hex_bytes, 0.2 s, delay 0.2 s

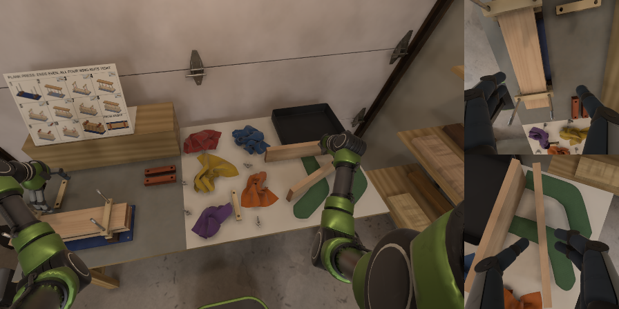R 419 772 584, 35 91 24, 57 0 -82, 40, tips 0 -29 146, 12 28 147, -12 28 147. L -623 727 385, 0 100 0, 8 0 100, 112, tips 0 65 145, 12 -64 147, -12 -64 147. Base. Camera 977, 0 79 61, 100 0 0

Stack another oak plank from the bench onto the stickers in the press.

7AB8008EF800800800AFB8008008008008008008008008008008008008008008001D2800800800800800800800800800800800800
